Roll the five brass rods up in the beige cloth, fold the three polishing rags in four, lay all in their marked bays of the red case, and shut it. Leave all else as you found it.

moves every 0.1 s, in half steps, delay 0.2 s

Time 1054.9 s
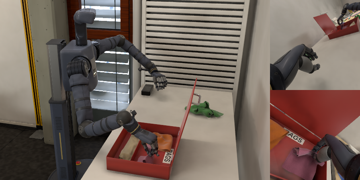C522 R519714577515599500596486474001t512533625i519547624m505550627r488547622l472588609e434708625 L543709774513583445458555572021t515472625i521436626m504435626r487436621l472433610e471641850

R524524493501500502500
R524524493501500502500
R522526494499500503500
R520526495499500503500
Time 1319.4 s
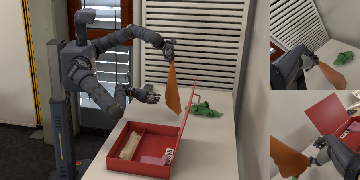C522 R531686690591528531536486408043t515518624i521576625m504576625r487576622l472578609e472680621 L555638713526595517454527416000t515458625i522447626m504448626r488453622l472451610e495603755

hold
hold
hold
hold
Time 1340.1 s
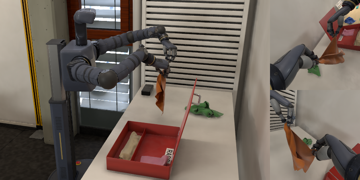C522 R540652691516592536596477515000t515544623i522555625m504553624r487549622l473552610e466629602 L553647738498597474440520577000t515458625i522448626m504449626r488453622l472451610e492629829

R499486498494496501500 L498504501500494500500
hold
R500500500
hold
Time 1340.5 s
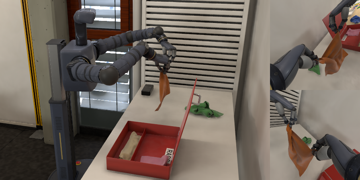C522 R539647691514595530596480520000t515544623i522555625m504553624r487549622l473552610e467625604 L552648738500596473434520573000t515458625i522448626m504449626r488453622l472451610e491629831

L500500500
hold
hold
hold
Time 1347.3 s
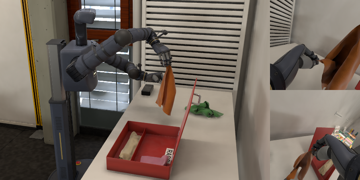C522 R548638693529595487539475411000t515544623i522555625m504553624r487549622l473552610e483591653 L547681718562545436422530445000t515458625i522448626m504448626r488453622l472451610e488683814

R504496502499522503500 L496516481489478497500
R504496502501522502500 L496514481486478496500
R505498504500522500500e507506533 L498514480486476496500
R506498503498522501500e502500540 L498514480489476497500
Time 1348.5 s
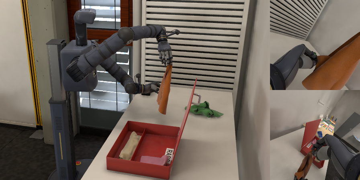C522 R550637695518596477501476403000t514544622i522554625m504553624r487549622l473552610e485592673 L547688709587527459454517413000t515458625i522448626m504448626r488453622l472451610e485698783

hold
hold
R500500500
hold
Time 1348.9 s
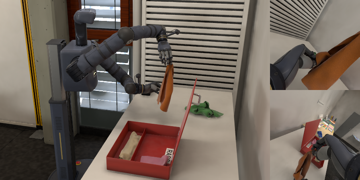C522 R550637695518596477501476403000t514544622i522554625m504553624r487549622l473552610e485592673 L547688709587527459454517413000t515458625i522448626m504448626r488453622l472451610e485698782

hold
L498500501
L498500504t501486494i498507497m500501498r499494501l499495501
L494500506t500507499i499490500m499487500r499479502l497483502
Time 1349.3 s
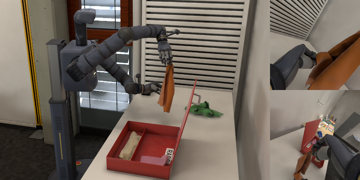C522 R550637695518596477501476403000t514544622i522554625m504553624r487549622l473552610e486592673 L547688709587527459454517413000t515458625i522448626m504448626r488453622l472451610e485698782

L492500507t500525500i500477500m500479500r498472501l499475501e491508505
L490502506t501529500i499474499m500475500r500473500l501475499e484514504
L490502506t500524500r501486498e483516503
L492502507t500510499r502493498l502492498
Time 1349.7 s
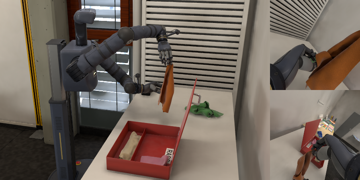C522 R550637695518596477501476403000t514544622i522554625m504553624r487549622l473552610e486592673 L546688710587527459454517413021t515470625i522434626m504433626r486431624l470431611e484699783

L492502507i500498500l501496499
L491500508
L491500508
L494500506
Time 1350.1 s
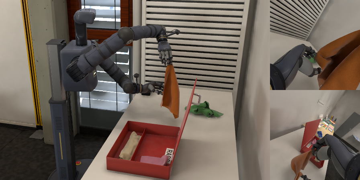C522 R550637695518596477501476403000t514544622i522554625m504553624r487549622l473552610e486592673 L544688711587527459454517413050t515486624i521420625m504421625r488420622l472419609e481701784

L495500503
hold
hold
hold
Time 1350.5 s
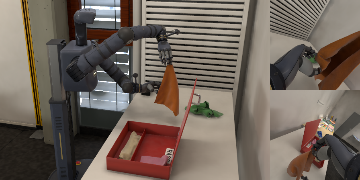C522 R550637695518596477501476403000t514544622i522554625m504553624r487549622l473552610e486592673 L542688713587527459454517413050t515486624i521421626m504421625r488420621l472418609e481702786

hold
L500500500
hold
hold
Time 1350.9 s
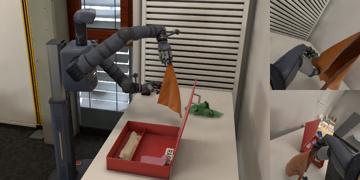C522 R550637695518596477501476403000t514544622i522554625m504553624r487549622l473552610e486592673 L542688713587527459454517413050t515486624i521421626m504421625r488420621l472418609e480702786

hold
hold
hold
hold
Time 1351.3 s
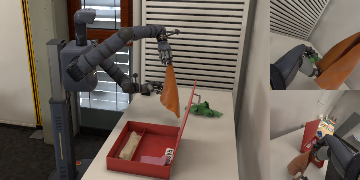C522 R550637695518596477501476403000t514544622i522554625m504553624r487549622l473552610e486592673 L542688713587527459454517413050t515486624i521421626m504421625r488420621l472418609e481702786

hold
hold
hold
hold
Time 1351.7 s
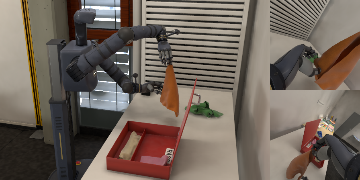C522 R550637695518596477501476403000t514544622i522554625m504553624r487549622l473552610e486592673 L542688713587527459454517413050t515486624i521421626m504421625r488420621l472418609e480702786

hold
hold
hold
hold
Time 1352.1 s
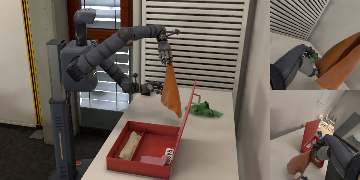C522 R550637695518596477501476403000t514544622i522554625m504553624r487549622l473552610e486592673 L542688713587527459454517413050t515486624i521421626m504421625r488420621l472418609e480702786

hold
hold
hold
hold
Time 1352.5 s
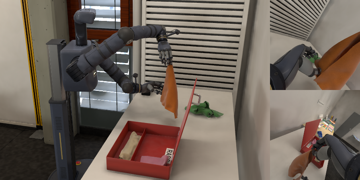C522 R550637695518596477501476403000t514544622i522554625m504553624r487549622l473552610e486592673 L542688713587527459454517413050t515486624i521421626m504421625r488420621l472418609e481702786

hold
hold
hold
hold
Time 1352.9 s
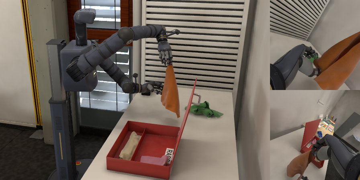C522 R550637695518596477501476403000t514544622i522554625m504553624r487549622l473552610e486592673 L542688713587527459454517413050t515486624i521421626m504421625r488420621l472418609e481702786

hold
hold
hold
hold
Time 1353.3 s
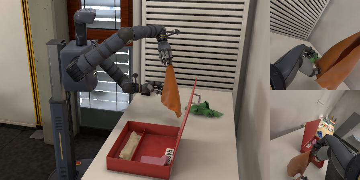C522 R550637695518596477501476403000t514544622i522554625m504553624r487549622l473552610e486592673 L542688713587527459454517413050t515486624i521421626m504421625r488420621l472418609e481702786

hold
hold
hold
hold
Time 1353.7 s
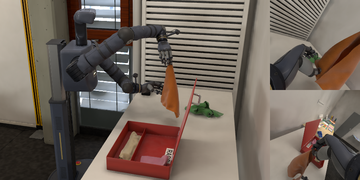C522 R550637695518596477501476403000t514544622i522554625m504553624r487549622l473552610e486592673 L542688713587527459454517413050t515486624i521421626m504421625r488420621l472418609e481702786

hold
hold
hold
hold
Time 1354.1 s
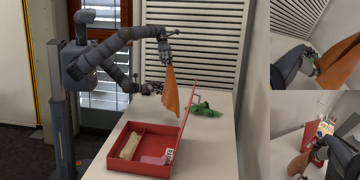C522 R550637695518596477501476403000t514544622i522554625m504553624r487549622l473552610e486592673 L542688713587527459454517413050t515486624i521421626m504421625r488420621l472418609e481702786

hold
hold
hold
hold
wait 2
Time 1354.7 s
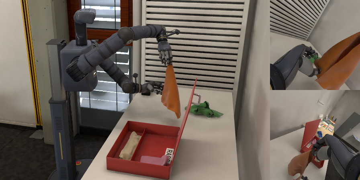C522 R550637695518596477501476403000t514544622i522554625m504553624r487549622l473552610e486592673 L542688713587527459454517413050t515486624i521421626m504421625r488420621l472418609e481702786

hold
hold
hold
hold
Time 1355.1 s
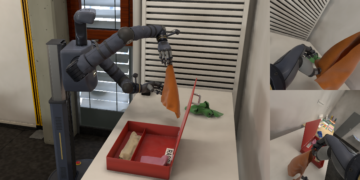C522 R550637695518596477501476403000t514544622i522554625m504553624r487549622l473552610e486592673 L542688713587527459454517413050t515486624i521421626m504421625r488420621l472418609e481702786

hold
hold
hold
hold
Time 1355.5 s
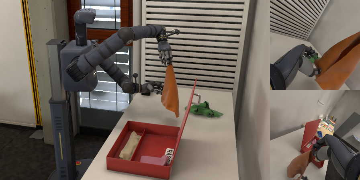C522 R550637695518596477501476403000t514544622i522554625m504553624r487549622l473552610e486592673 L542688713587527459454517413050t515486624i521421626m504421625r488420621l472418609e481702786

hold
hold
hold
hold
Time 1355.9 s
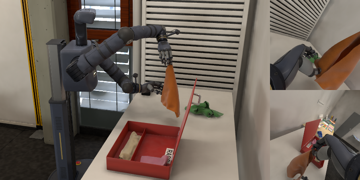C522 R550637695518596477501476403000t514544622i522554625m504553624r487549622l473552610e486592673 L542688713587527459454517413050t515486624i521421626m504421625r488420621l472418609e481702786

hold
hold
hold
hold
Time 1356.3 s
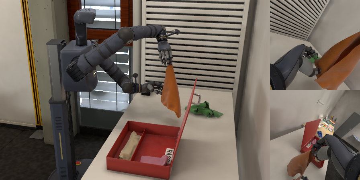C522 R550637695518596477501476403000t514544622i522554625m504553624r487549622l473552610e486592673 L542688713587527459454517413050t515486624i521421626m504421625r488420621l472418609e481702786

hold
hold
hold
hold
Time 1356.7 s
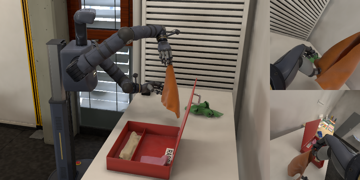C522 R550637695518596477501476403000t514544622i522554625m504553624r487549622l473552610e486592673 L542688713587527459454517413050t515486624i521421626m504421625r488420621l472418609e481702786

hold
R501500502500496500500 L497500502500502500500t500495500i500504500m500504500r500504500l500504500
R504500502500490500500 L493500504500504500500t500493500i500503500m500502500r500506500l500506500
R504500502497486499500 L491502508500504500500t501480497i500510499m500505499r500506500l500506500
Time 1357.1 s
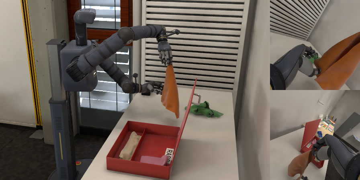C522 R550637695518596477501476403000t514544622i522554625m504553624r487549622l473552610e486592673 L542688713587527459454517413050t515486624i521421626m504421625r488420621l472418609e481702786

R505498504497482499500 L489502509500506500500t500496500i500503500m500502500r500504500l500504500
R506498506500480500500 L489502509498506501500t501484497i500511498m500507499r500505500l500505500
R505500504500480500500 L489500509497506499500t499509501i500498500m500500501r500499500l500498500e485510518
R505500504499480498500 L490500510499506498500i500497500m500499500l500497500e479514516
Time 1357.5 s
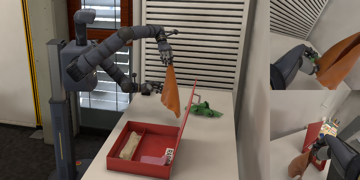C522 R551637695520595478511475404000t514544622i522554625m504553624r487549622l473552610e485591672 L540689714586527456451517414030t516472623i521428625m504425625r488426622l472425609e480702789

R506498506499480498500 L490502510500506500500t499511502e479514516
R506498506497480499500 L489502509500506500500m500499500
R505500504498480501500i498489496 L489500509499506498500
R506500503500480500500 L492500507499506498500
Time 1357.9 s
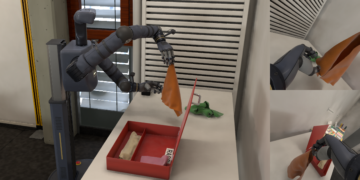C522 R553637697524595481526475407000t514544622i522554625m504553624r487549622l473552610e484589668 L538689716584527452447516417038t515479624i521426625m504426625r488426622l472423609e476705793

R506500503499480498500l500499500 L492502507498506501500
R506500503499480498500m501497499 L492502507498506501500
R506500506500478500500r500499500 L492500507499506498500
R506498506500480500500e501506474 L495502507500506500500
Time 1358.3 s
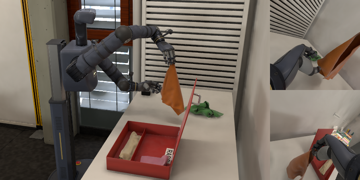C522 R554637698527595483539473412000t514544622i521554626m504553624r487549622l472551610e483588664 L536689717581527448443515419040t515481625i521426625m504425625r488425622l472423609e474705797

R505498504499480498500i499488495e504508475 L497502506500506500500
R506502503499480498500 L496500505500506500500
R506502503500480500500 L496500505500506500500
R505500504500480500500 L496500505497504499500
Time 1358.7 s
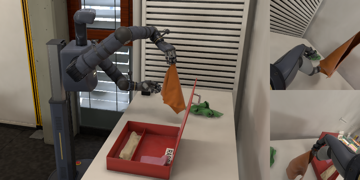C522 R556637699530595487553472420000t514544622i521554626m505553625r487548622l472551610e483589659 L535689719579526444440515422040t515481625i521426625m504425625r488425622l472423609e473705801

R505500504499480498500 L495500507497504499500
R506498506499480498500 L495502507500506500500
R506498506500480500500 L496502505500506500500
R506500503502480499500 L498500504500504500500
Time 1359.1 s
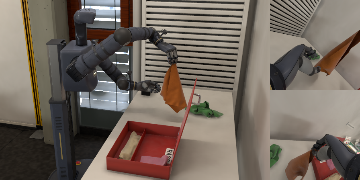C522 R557637700532594491564472429000t514544622i521554626m505553625r487548622l472551610e482589654 L534690720577525441437514424040t515481625i521426625m504425625r488425622l472423609e472704804

R506500503501480497500 L498500504500504500500
R506500503499480498500e494498481 L498500504500506500500
R505500504500480500500 L496500505498506501500
R506498506499480498500 L496500505497504499500
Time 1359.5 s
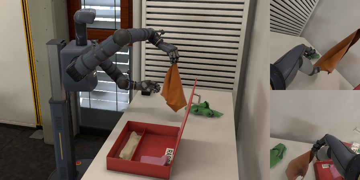C522 R559637701534594497574471440000t514544622i521554625m505553625r487548622l472551610e481590649 L533690721574525438434514426040t515481625i521426625m504425625r488425622l472423609e472704808

R506500506499480498500 L498500504499504498500
R506500503500480500500 L499502503500506500500
R506500503500480500500 L499502503500506500500
R505500504499480498500 L499500503500504500500
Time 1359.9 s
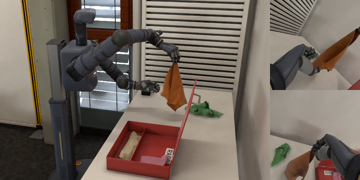C522 R560637703535594501583470452000t514544622i521554625m505553625r487548622l472551610e480591645 L532690721572524435431514429040t515481625i521426625m504425625r488425622l472423609e471703811

R505500504499480498500 L499500503500504500500
R505498504500484500500 L499498503500504500500
R504498502502488499500
R503500501 L501500502500502500500
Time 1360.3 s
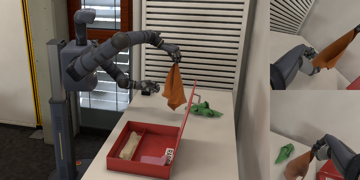C522 R561637704535594506589469466000t514544622i521554625m505553625r487548622l472551610e480593640 L532690722569525432428514431040t515481625i521426625m504425625r488425622l472423609e470702813

R500500500500498500500
hold
hold
R500500500
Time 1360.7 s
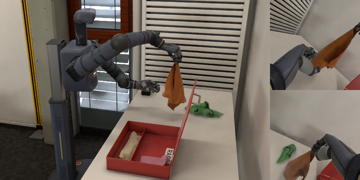C522 R562637704534594508590469470000t514544622i521554625m505553625r487548622l472551610e480594639 L532690722568525431427514433040t515481625i521426625m504425625r488425622l472423609e470701815

hold
hold
hold
hold
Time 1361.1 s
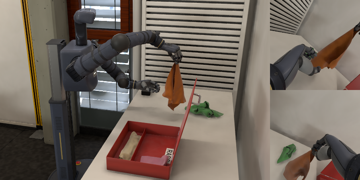C522 R562637704534594508590469470000t514544622i521554625m505553625r487548622l472551610e480594639 L532690722568525431427514433040t515481625i521426625m504425625r488425622l472423609e470701815

hold
hold
hold
hold
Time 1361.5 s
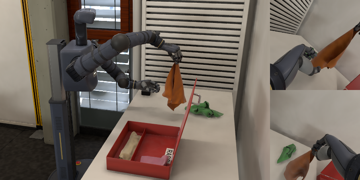C522 R562637704534594508590469470000t514544622i521554625m505553625r487548622l472551610e480594639 L532690722568525431427514433040t515481625i521426625m504425625r488425622l472423609e470701815

hold
hold
hold
hold
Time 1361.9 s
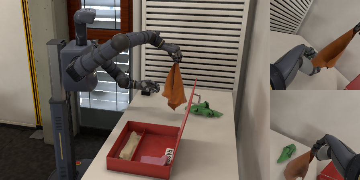C522 R562637704534594508590469470000t514544622i521554625m505553625r487548622l472551610e480594639 L532690722568525431427514433040t515481625i521426625m504425625r488425622l472423609e470701815

hold
hold
hold
hold
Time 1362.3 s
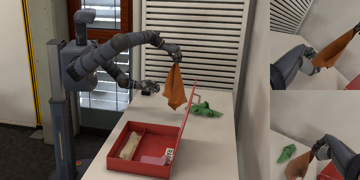C522 R562637704534594508590469470000t514544622i521554625m505553625r487548622l472551610e480594639 L532690722568525431427514433040t515481625i521426625m504425625r488425622l472423609e470701815

L504496495497504502500
L507490489496508505500e515488505
L513486483494514506500
L519486477493518508500
L521488476493520508500
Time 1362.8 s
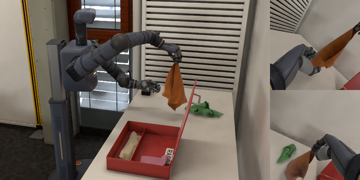C522 R562637704534594508590469470000t514544622i521554625m505553625r487548622l472551610e480594639 L533689721566524429425511435040t515481625i521426625m504425625r488425622l472423609e472700815

L520492475493520508500
L520496475495516507500
L519498473497510506500
L518502471498506504500e519494480
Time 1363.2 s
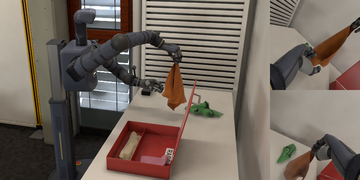C522 R562637704534594508590469470000t514544622i521554625m505553625r487548622l472551610e480594639 L537687715553524419416503446040t515481625i521426625m504425625r488425622l472423609e476696816

L516508472e517498477
L512508477
L509506483
L504504491
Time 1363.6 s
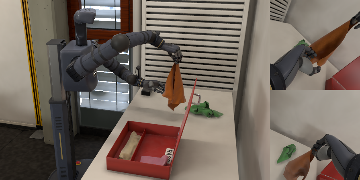C522 R562637704534594508590469470000t514544622i521554625m505553625r487548622l472551610e480594639 L541687709548524416413499450040t515481625i521426625m504425625r488425622l472423609e479695812

hold
hold
hold
hold
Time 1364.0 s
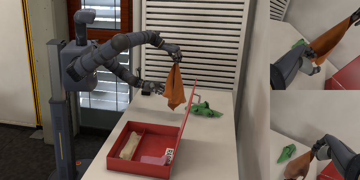C522 R562637704534594508590469470000t514544622i521554625m505553625r487548622l472551610e480594639 L542688706548524416413499450040t515481625i521426625m504425625r488425622l472423609e480696810

hold
hold
hold
hold
